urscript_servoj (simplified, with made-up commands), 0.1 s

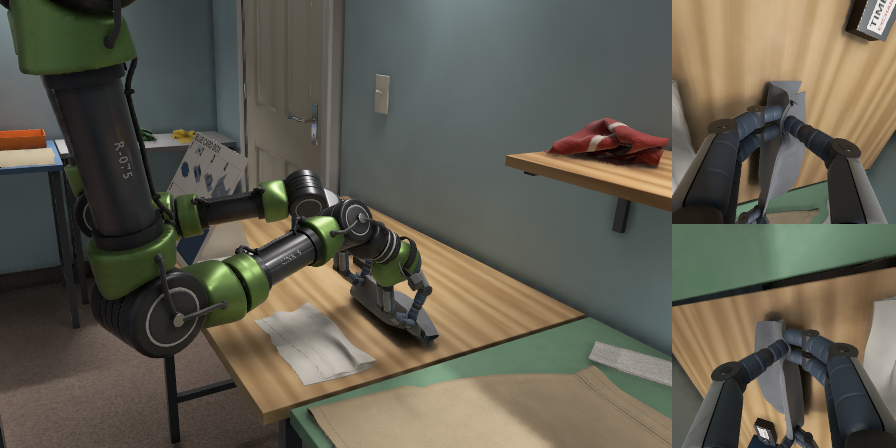R joints -19 2 97 -29 -46 -145, 595 -100 63, 33 -2 -94, -94 8 -33, 0, tips 0 -4 141, 12 8 145, -12 8 145. L joints -19 5 94 -27 -45 -149, 612 92 64, 31 2 -95, 95 5 32, 0, tips 0 7 142, 12 -9 145, -12 -10 145. Torso joints 648. Base. Camera 22 -824 537, 47 82 -32, 87 -49 3
right: servoj([-0.3398, 0.0384, 1.6860, -0.5115, -0.7986, -2.5378])
right: rq_move(255)
right: set_thumb([0.000, -0.004, 0.141])
right: set_index([0.012, 0.008, 0.145])
right: set_middle([-0.012, 0.008, 0.145])
left: servoj([-0.3332, 0.0897, 1.6339, -0.4661, -0.7938, -2.5947])
left: rq_move(255)
left: set_thumb([0.000, 0.007, 0.142])
left: set_index([0.012, -0.009, 0.145])
left: set_middle([-0.012, -0.010, 0.145])
set_torso([0.648])
set_base([0.000, 0.000, 0.0000])

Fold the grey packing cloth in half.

right: servoj([-0.3639, -0.0276, 1.6867, -0.6127, -0.7115, -2.4369])
right: set_thumb([0.000, 0.010, 0.134])
right: set_index([0.012, -0.005, 0.138])
right: set_middle([-0.012, -0.005, 0.138])
left: servoj([-0.3530, 0.0120, 1.6455, -0.5615, -0.6910, -2.4946])
left: set_thumb([0.000, -0.008, 0.134])
left: set_index([0.012, 0.004, 0.138])
left: set_middle([-0.012, 0.004, 0.139])
set_base([0.000, 0.000, -0.0001])
